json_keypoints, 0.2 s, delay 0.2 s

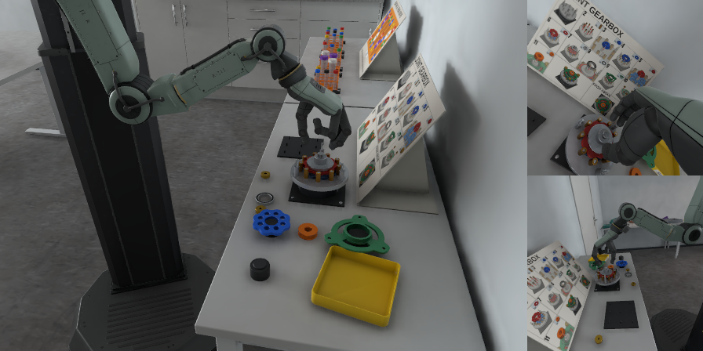R 244 512 147, 0 -1 -100, 45 89 -1, 46, tips 20 23 148, 31 89 150, 8 88 149, -14 49 79. Base. Camera 1046 167 603, -81 20 -54, 25 97 -2
{"arm": {"points": [244.0, 513.2, 266.6, 229.1, 482.3, 146.9, 258.7, 541.2, 146.2], "thumb": [19.8, 23.3, 148.4], "index": [30.5, 88.9, 149.7], "middle": [8.2, 87.8, 149.4], "ring": [-13.6, 48.6, 79.4]}, "base": [0.0, 0.0, 0.000]}

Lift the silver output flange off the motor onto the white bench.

{"arm": {"points": [243.8, 515.0, 255.9, 229.7, 486.2, 135.9, 257.9, 543.5, 135.8], "thumb": [19.7, 24.3, 148.6], "index": [30.5, 86.4, 149.8], "middle": [8.2, 88.5, 149.7], "ring": [-13.6, 48.3, 79.5]}, "base": [-0.1, 0.0, 0.000]}
